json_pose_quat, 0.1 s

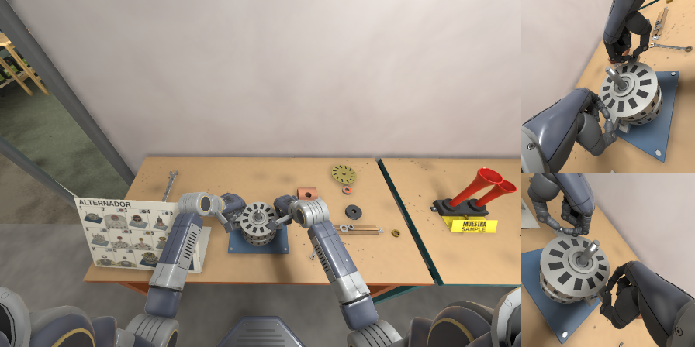R 478 -77 117, 0 0 -100, 92 39 0, 0, tips 18 36 106, 20 56 108, 7 43 64, -10 41 57, -22 41 52. L 479 90 117, -1 0 -100, -74 67 1, 1, tips 18 -34 106, 19 -55 108, 6 -44 65, -10 -42 58, -22 -42 52. Base. Head 0 50. Camera 109 -1 811, 64 0 -77, 0 -100 0
{"right": {"position": [0.478, -0.077, 0.117], "rotation": [0.002, -0.552, -0.834, 0.001], "gripper": 0.000, "thumb": [0.018, 0.036, 0.106], "index": [0.020, 0.056, 0.108], "middle": [0.007, 0.043, 0.064], "ring": [-0.010, 0.041, 0.057], "little": [-0.022, 0.041, 0.052]}, "left": {"position": [0.479, 0.090, 0.117], "rotation": [0.004, 0.404, -0.915, -0.003], "gripper": 0.001, "thumb": [0.018, -0.034, 0.106], "index": [0.019, -0.055, 0.108], "middle": [0.006, -0.044, 0.065], "ring": [-0.010, -0.042, 0.058], "little": [-0.022, -0.042, 0.052]}, "base": [0.000, 0.000, 0.000], "head": [0.001, 0.872]}

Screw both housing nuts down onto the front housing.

{"right": {"position": [0.478, -0.076, 0.116], "rotation": [-0.001, -0.636, -0.772, -0.001], "thumb": [0.019, 0.044, 0.101], "index": [0.021, 0.046, 0.102], "middle": [0.007, 0.044, 0.063], "little": [-0.021, 0.041, 0.052]}, "left": {"position": [0.480, 0.091, 0.116], "rotation": [0.000, 0.306, -0.952, -0.002], "gripper": 0.000, "thumb": [0.018, -0.044, 0.101], "index": [0.020, -0.047, 0.103], "middle": [0.006, -0.045, 0.064], "ring": [-0.010, -0.042, 0.057], "little": [-0.022, -0.041, 0.051]}}
